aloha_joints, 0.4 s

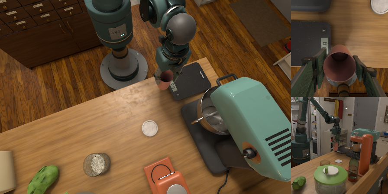R joints -8 15 132 -1 90 8, 683 81 133, 0 -2 -100, 0 -100 2, 66. Torso joints 190. Camera 948 -135 806, -30 13 -95, 38 92 1
[-0.134, 0.258, 2.302, -0.025, 1.572, 0.134, 0.40, 0.190]

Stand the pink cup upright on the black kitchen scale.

[-0.276, 0.286, 2.291, -0.002, 1.569, 0.274, 0.37, 0.190]
